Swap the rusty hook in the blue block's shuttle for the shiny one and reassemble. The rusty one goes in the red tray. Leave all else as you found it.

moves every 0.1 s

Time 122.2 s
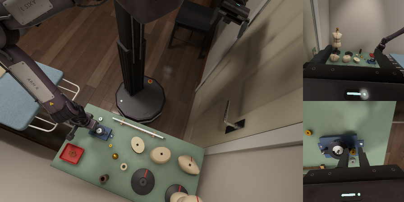C566 R435709298500600500403500524023e405577328 L580602372455508411411490544110e562613489

R501499501500446499500
R500499501499446499500
R500499501499446500500
R500499501500449500485
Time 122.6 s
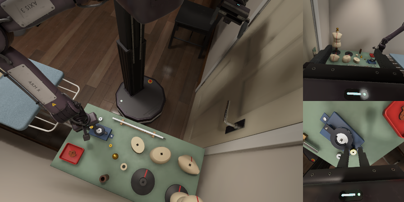C566 R435709298500600500417500444023e408573322 L580602372455508411411490544110e562613489

R500499501500468500500
R500499501500489500500
R500499501
hold
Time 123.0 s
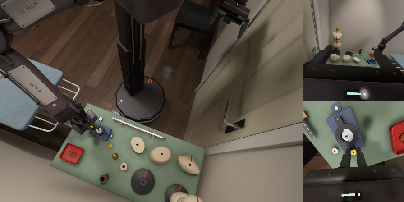C566 R435709298500600500436500423014e408573321 L580602372455508411411490544110e562613489

hold
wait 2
R500499501500523500500
R500499501500546500500e496505508
R500499501500554500500
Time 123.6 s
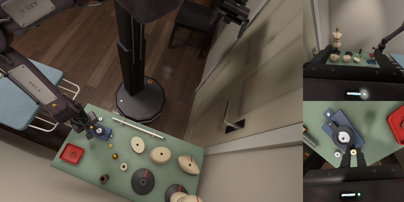C566 R435709298500600500414500449014e407574323 L580602372455508411411490544110e562613489

R500499501500555500500
R500499501500555500500
R500499501500554500500e494512517
R500499500500554501500
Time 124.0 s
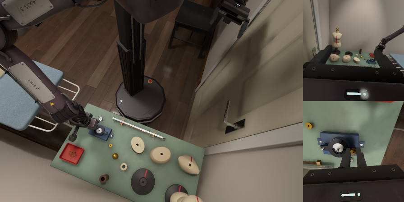C566 R435709298501600500405500530014e405577329 L580602372455508411411490544110e562613489

R500499500500554501500
R500499500499554500500
R500499500499554500500
R500499500500554500500
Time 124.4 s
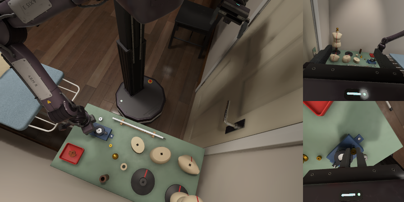C566 R435709298500600500458500591014e403585339 L580602372455508411411490544110e562613489

R500499500500555500500
R500499500499555500500
R500499500499554500500
R500499500500555500500
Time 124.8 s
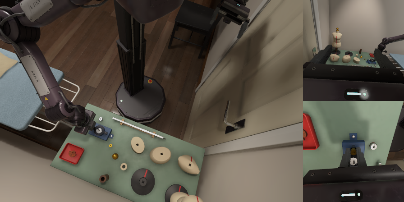C566 R435709298500600500539500592015e404595350 L580602372455508411411490544110e562613489

R501499500500555500500
R501499499500555500500
R500500499500555500500
R500500499499555500500
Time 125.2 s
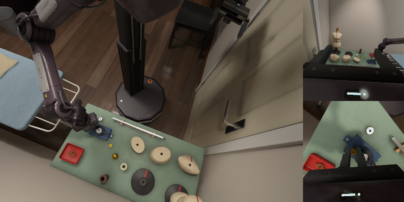C566 R435709298501600500594499533015e409605360 L580602372455507411411490544110e562613489

R500500499499555501500
R499500500500554500500
R499500500500554499500
R500500501500555500500
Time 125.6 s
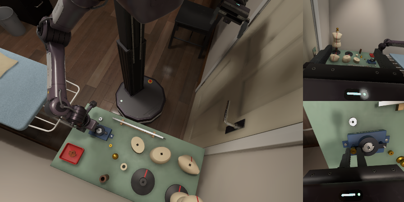C566 R435709298500600500588499452015e418615368 L580602372455508411411490544110e562613489

R500500501500555500500
R501500501500554500500
R501500501500551500510
R501500500499532500500
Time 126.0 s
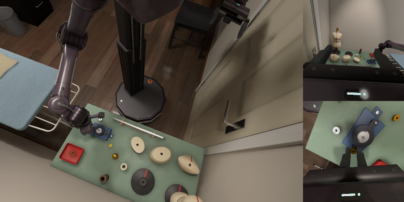C566 R435709298500600500525500403015e431624373 L580602372455508411411490544110e562613489

R501500500499511499500
R500500500
R499500500500500500500
hold
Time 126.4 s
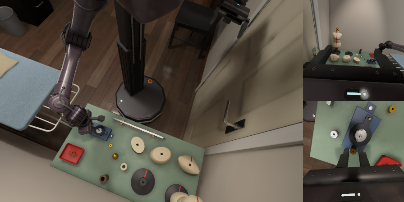C566 R435709298500600500516500401025e433625374 L580602372455507411411490544110e562613489

hold
hold
hold
R500492501500498500503
R501486500500494500500
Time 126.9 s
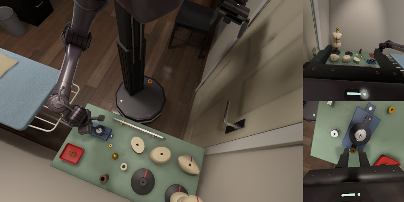C566 R435707298500600500518500402025e433625374 L580602372455507411411490544110e562613489

R503488498500482500500
R505491496500469500500
R507494494500458500500
R509496492500452500500
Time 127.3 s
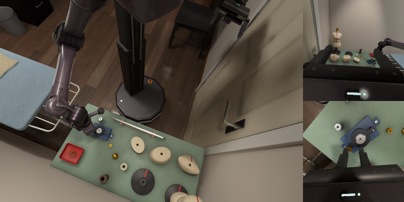C566 R438704296500600500565500424028e427622370 L580602372455507411411490544110e562613489

R510497491500450500500
R511497491500449500500
R510498491500449500500
R510499490500449500500
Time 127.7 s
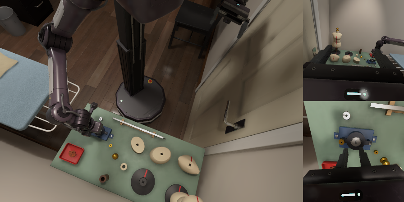C566 R442703291500600500600500492028e419616361 L580602372455507411411490544110e562613489

R511499491501449500500
R511498490500450500500
R511498490500450500500
R511499491500449500500
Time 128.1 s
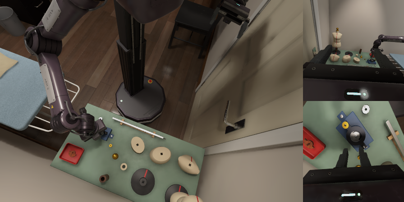C566 R448703287499600500576500564028e414609350 L580602372455508411411490544110e562613489

R511500491500449499500
R511500491500449499500
R511500491500449500500
R510501491500449500500
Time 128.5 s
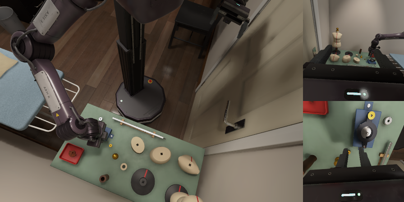C566 R453703283500600500508500600028e413603338 L580602372455508411411490544110e562613489

R510502491500450500500
R510503492500450500500
R510505492500449500500e507496483
R509506492500449499500e508498485
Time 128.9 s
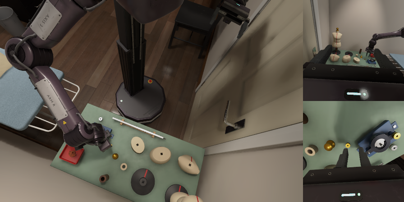C566 R457706278500600500436499577028e415599329 L580602372455508411411490544110e562612489

R509508493500449499500e508498486
R507509494499449500500e509500487
R505511496499449500500
R504513498500451500500
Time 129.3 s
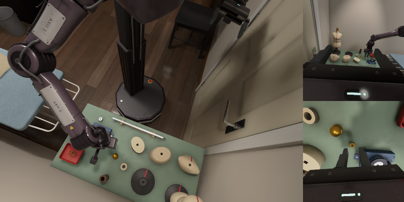C566 R460711276500600500400500509028e419599323 L580602372455508411411490544110e562612489

R502514500500459500500
R501514500500470500500
R501508501500484500500
R500502501
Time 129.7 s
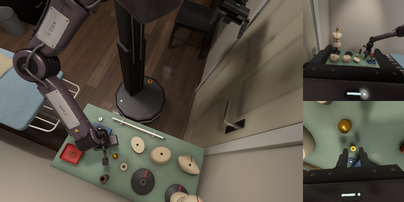C566 R461715275500600500404500472028e423600321 L580602372455508411411490544110e562612489

R500499501499499500500
R500499502
hold
R500500501500500500496
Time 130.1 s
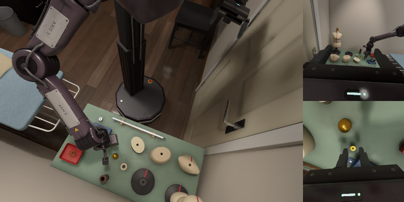C566 R460715276500600500404499472028e422600321 L580602372455508411411490544110e562612489

R500506501
R500512502500501499500
R500512503
R500509502500500500500
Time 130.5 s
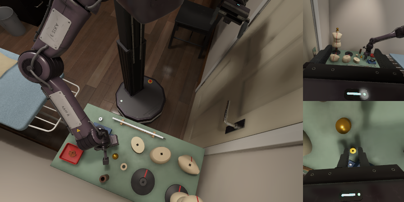C566 R460720276500600500404500472024e424602322 L580602372455508411411490544110e562612489

hold
R500500500
hold
R500500501500500500486
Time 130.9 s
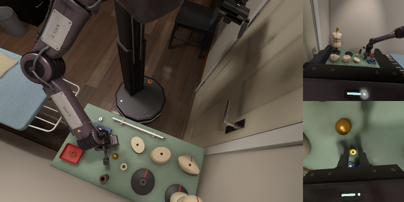C566 R460721276500600500404500472024e425603322 L580602372455508411411490544110e562612489

hold
hold
hold
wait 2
R500499502500500500495
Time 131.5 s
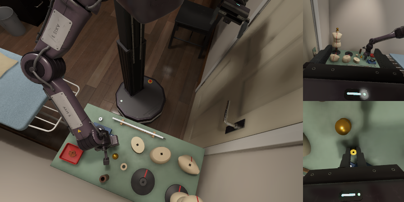C566 R460721276500600500404500472014e425603322 L580602372455508411411490544110e562612489

hold
R500499501
hold
hold
R500487502500497500500
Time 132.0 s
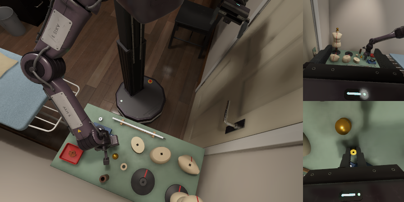C566 R460721276500600500404500472014e425603322 L580602372455508411411490544110e562612489

R499474503500493500500
R497463505500488500500
R495459512500485500500
R492468520500485500500
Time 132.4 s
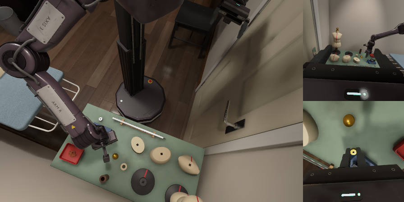C566 R459707278500600500410500457014e417591320 L580602372455507411411490544110e562612489

R490482528500486500500
R490493530500488500500
R491501527500490499500
R495508516500494499500
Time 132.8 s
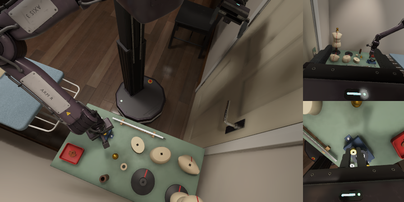C566 R454703290500600500420500440014e412578319 L580602372455507411411490544110e562612489

R498511506
hold
hold
R500500501
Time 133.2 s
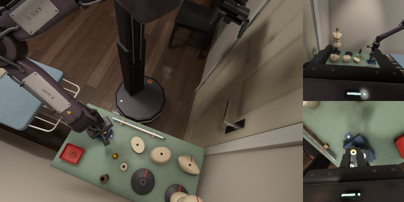C566 R454706291501600500421500439014e412580320 L580602372455508411411490544110e562612489

hold
hold
R500501501
R500503501
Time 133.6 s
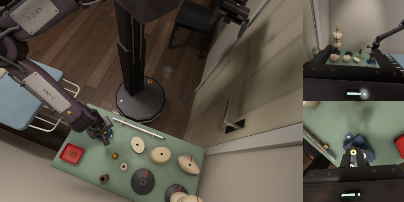C566 R454706291501600500421500439014e412581320 L580602372455508411411490544110e562612489

R500504502
R500504501
R500504501
R500504501
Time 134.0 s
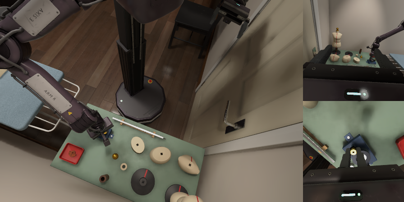C566 R454709291501600500421500439014e412583321 L580602372455508411411490544110e562612489

R500502501
R500499501
hold
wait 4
R500499501500504500500
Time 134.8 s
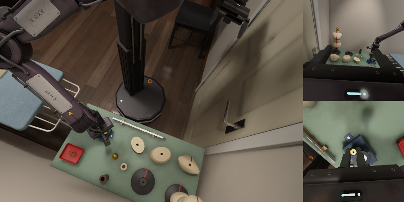C566 R454709291501600500421500439014e412584321 L580602372455508411411490544110e562612489

R500500501500523500500
R500500501500543500500
R500500501500552500500
R499500501500555500500
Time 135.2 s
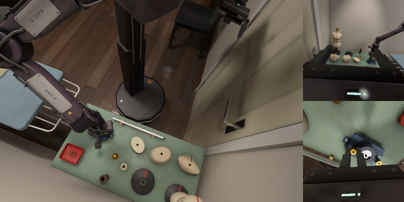C566 R454709291500600500401500489014e412585322 L580602372455508411411490544110e562612489

R499500501500555500500
R499500501501554500500e498512512
R499500501501554500500
R499500501500555501500
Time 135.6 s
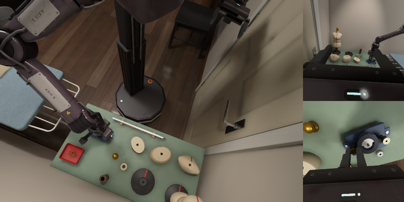C566 R454709291501600500425500567014e411590327 L580602372455508411411490544110e562612489

R498500501500555501500
R498500501500554500500
R498500501500554500500
R498500502500554501500
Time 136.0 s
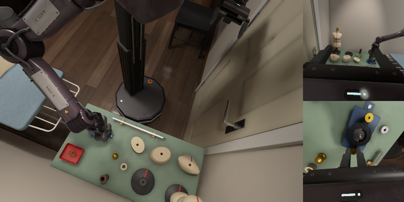C566 R455709291501600500500500600014e410596334 L580602372455508411411490544110e562612489

R498500502500554501500e505522522
R498500502500554500500
R498500502500555500500
R498500502501555500500
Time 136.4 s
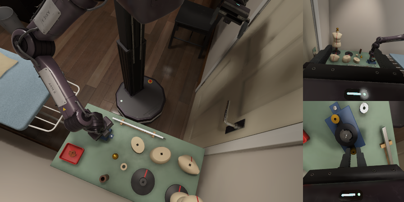C566 R454709291501600499574500567014e412605344 L580602372455508411411490544110e562612489

R498500503501554500500
R499500503501554500500
R499500503501554500500
R499500503500554500500
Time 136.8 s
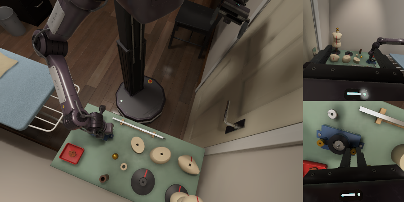C566 R454709291501600500600499491014e418614353 L580602372455508411411490544110e562612489

R499500503500555501500
R499500502501554500500
R500500502501554500500
R500500502500554500500
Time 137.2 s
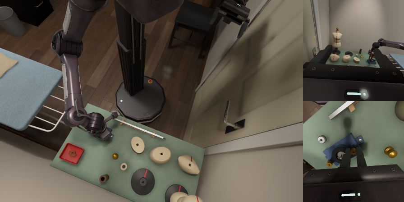C566 R454709291500600500560500420014e428623362 L580602372455508411411490544110e562612489

R500500501500554500500e539521519
R500500501500551500510e552522521
R500500502500532500509e540515515
R500500502500507500500e518506506
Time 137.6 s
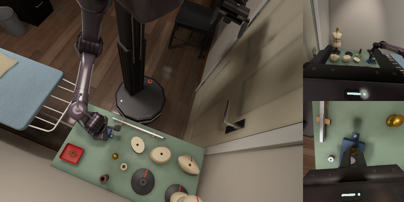C566 R454709291500600500495500400014e445631370 L580602372455507411411490544110e562612489

R500500501500478500500
R500500501500456500500
R499499500500447500500
R500499500500445500500e463483483
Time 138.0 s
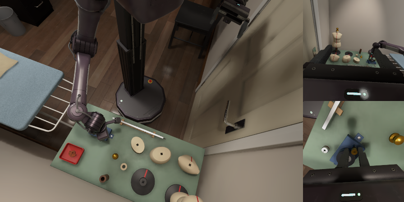C566 R454709292500600500547500412023e437628367 L580602372455507411411490545110e562613489

R501499500500445500500
R501499501500446499500
R500499501500446499500
R500499500500446500500
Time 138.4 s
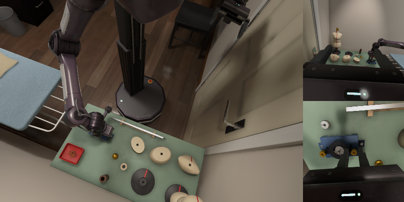C566 R454709291500600500597500477023e424619359 L580602372455507411411490544110e562613489

R500499501500446500500
R500499501500446500500
R500499501500446500500
R500499500500446500500
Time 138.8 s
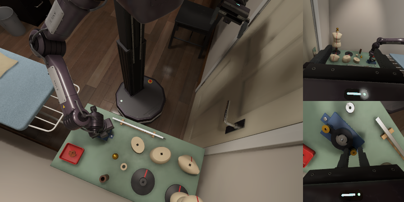C566 R454709291500600500583500556023e415610349 L580602372455508411411490544110e562613489

R500499501500446500500
R500499501500446500500
R500499501500446500500
R500498501500446499500
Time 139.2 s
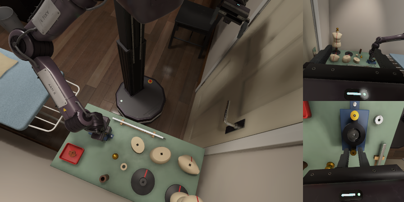C566 R454709291500600500514500599023e411601339 L580602372455508411411490544110e562613489

R500499501500446499500
R500499501500446500500
R500499501500446500500
R500499501500446500500
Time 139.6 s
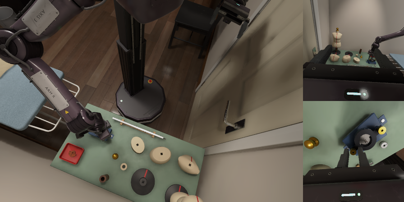C566 R454709291500600500436500577023e410593330 L580602372455508411411490544110e562612489

R500499501499446500500
R500499501499446499500
R500499501500446499500
R500499501500446500500
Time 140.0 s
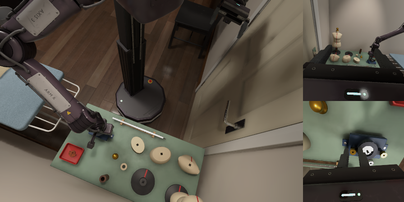C566 R454709291501600500400501504023e411587324 L580602372455508411411490544110e562612489

R500498501500445500500
R500499502500449500487
R500499501500469500500
R500499501500489500500
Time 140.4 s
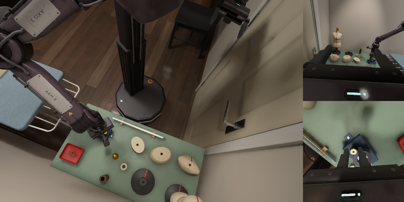C566 R454709291500600500420500440023e412584321 L580602372455508411411490544110e562612489

hold
hold
hold
hold
R500499501499500500495
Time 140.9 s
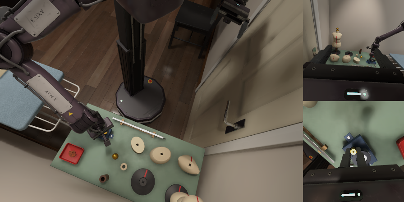C566 R454709291500600500421500439014e412584321 L580602372455508411411490544110e562612489

hold
hold
R500499501500524500500e499507506
R500499501500547500500
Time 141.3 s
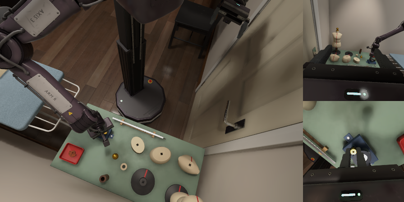C566 R454709291500600500413500451014e412585322 L580602372455508411411490544110e562612489

R500499501500554500500
R499499501500554500500
R499499501500554500500
R499499501500554500500
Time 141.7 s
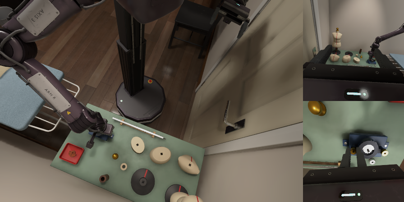C566 R454709291501600500405500531014e411589326 L580602372455508411411490544110e562612489

R499499501500555500500
R499499501500555501500e499516517
R498499501500554501500
R498499501500554500500
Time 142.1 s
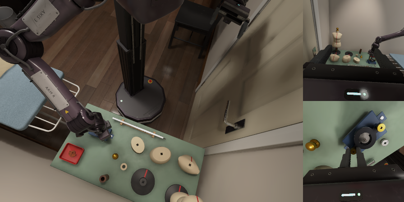C566 R455709291500600500459500591014e410595333 L580602372455508411411490544110e562613489

R498499501500554500500
R498499502500555501500
R498499502500555501500
R498499502501554500500e510523523
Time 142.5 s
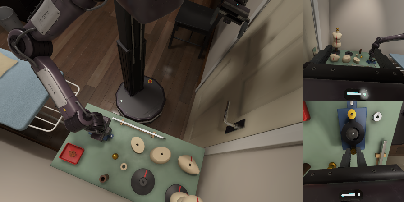C566 R454709291500600500541500591014e411603342 L580602372455508411411490544110e562613489

R498499502501554500500
R498499502500554501500
R499499502500554501500
R499499502500554500500
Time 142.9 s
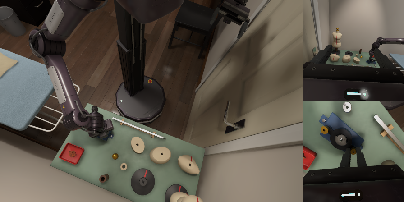C566 R454709291500600500595500532014e417612352 L580602372455508411411490544110e562612489

R499499502500554500500
R499499502501555500500
R499499502501555500500
R499499502500554500500
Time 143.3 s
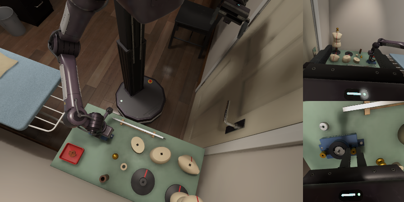C566 R454709291500600500587500451014e426621360 L580602372455508411411490544110e562612489

R499499502500554500500
R499499502500554500500
R499499502500554500500
R500499501500551500510
